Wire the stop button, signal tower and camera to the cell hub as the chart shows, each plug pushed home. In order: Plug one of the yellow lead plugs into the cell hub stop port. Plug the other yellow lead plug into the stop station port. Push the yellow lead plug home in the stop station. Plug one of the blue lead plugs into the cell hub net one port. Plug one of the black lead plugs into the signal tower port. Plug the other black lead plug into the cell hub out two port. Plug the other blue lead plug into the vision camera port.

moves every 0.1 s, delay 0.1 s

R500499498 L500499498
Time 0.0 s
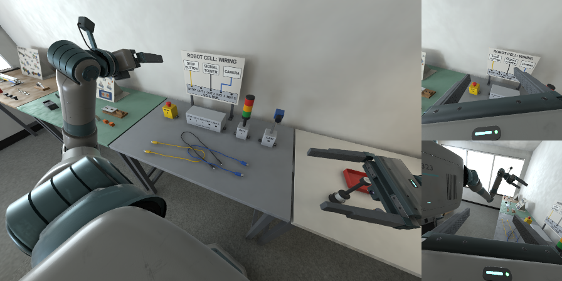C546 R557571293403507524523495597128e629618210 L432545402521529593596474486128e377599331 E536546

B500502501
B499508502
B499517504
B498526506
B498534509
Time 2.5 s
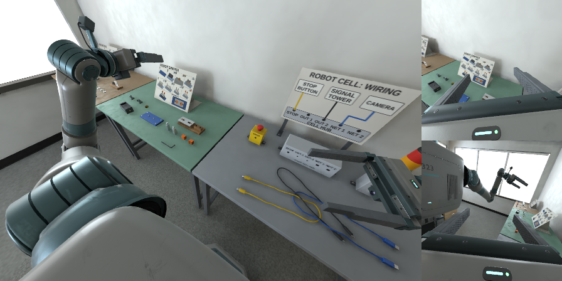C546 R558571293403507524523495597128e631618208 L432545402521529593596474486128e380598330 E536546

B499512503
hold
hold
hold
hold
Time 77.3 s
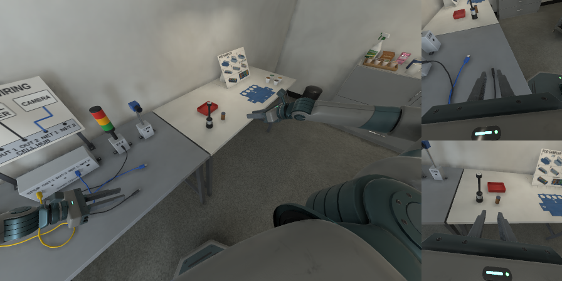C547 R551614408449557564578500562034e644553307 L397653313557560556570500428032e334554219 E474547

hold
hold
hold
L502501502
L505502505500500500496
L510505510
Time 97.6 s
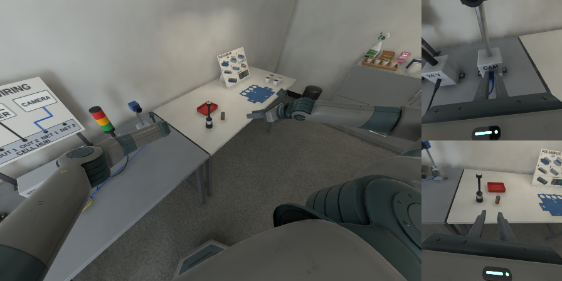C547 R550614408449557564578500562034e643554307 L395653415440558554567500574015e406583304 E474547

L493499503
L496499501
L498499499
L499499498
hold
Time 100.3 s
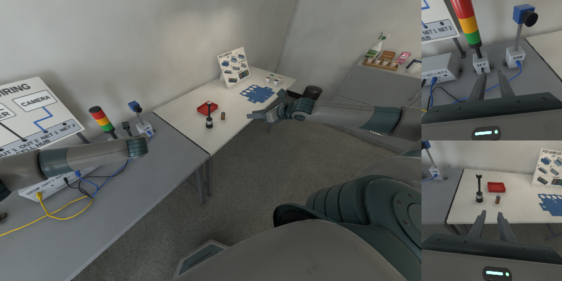C547 R550614407449557564578500562034e644554307 L390633372445557561574499567032e363568280 E474547

L478486431499509500500
L478486431500509500500
L479485431500508500500e462485434
L480486434500507500500e467486434
L481487438e473486439
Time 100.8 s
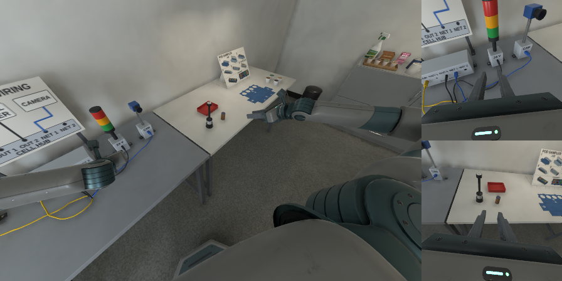C547 R550614407449557564578500562034e644554307 L381627345453557567582500557032e345562256 E474547

L484490450e480490450
L488492463500501500500e487495462
L493496478e493498478
hold
hold
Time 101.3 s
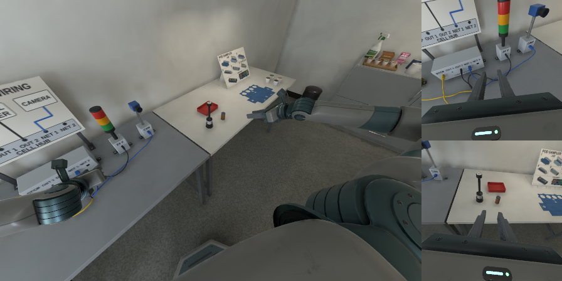C547 R550614408449557564578500562034e644554307 L375623327456557569584500554032e337558236 E474547

L499499498
hold
hold
hold
hold
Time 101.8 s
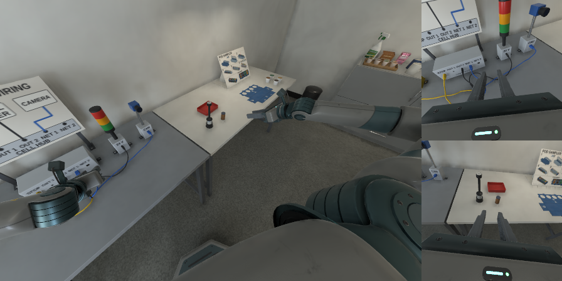C547 R550614408449557564578500562034e644554307 L375623325456557569584500554032e337558235 E474547

hold
hold
hold
hold
hold
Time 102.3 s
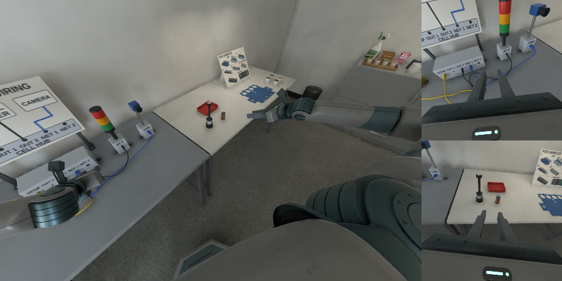C547 R550614408449557564578500562034e644554307 L375623325456557569584500554032e337558235 E474547

done
